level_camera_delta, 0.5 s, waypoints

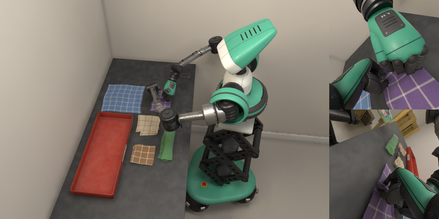R 17 1366 1347, -31 95 5, -12 1 -99, 0, tips 15 38 122, 17 56 123, 7 43 70, -10 40 62, -21 39 56. L -65 1365 1357, -7 100 -1, -12 -2 -99, 0, tips 16 -39 121, 17 -55 123, 6 -44 67, -9 -40 59, -21 -40 54. Base. Camera 2229, 0 74 68, 100 0 0

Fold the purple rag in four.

R500502501500500499501t502517494i503483494m500500494r500501496l500501496 L499501500500500500500t500495500i500504500m500499496r499499498l500498497 B500500500
